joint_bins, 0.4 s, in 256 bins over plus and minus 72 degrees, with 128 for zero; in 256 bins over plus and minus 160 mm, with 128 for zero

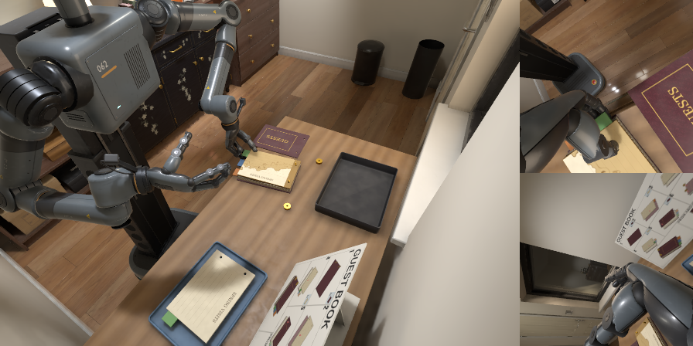R joints -33 22 8 134 -89 34 -128, 430 -171 363, 41 89 21, 87 -31 -38, 96, tips 17 -13 122, 29 106 123, 6 107 125, -18 107 121. L joints 50 69 -104 132 28 -58 -89, 392 182 36, 73 -7 -68, 68 -4 74, 37, tips 17 -20 123, 26 -74 125, 6 -73 125, -13 -40 67. Torso joints 743. Camera 712 -590 812, -23 64 -73, 95 29 -5

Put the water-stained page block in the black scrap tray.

128 128 128 128 128 128 128 255 128 128 128 128 128 128 128 128 128 128 128 128 109 128 126 125 73 125 151 97 128 128 128 128 129 128 128 128 128 128 128 128 128
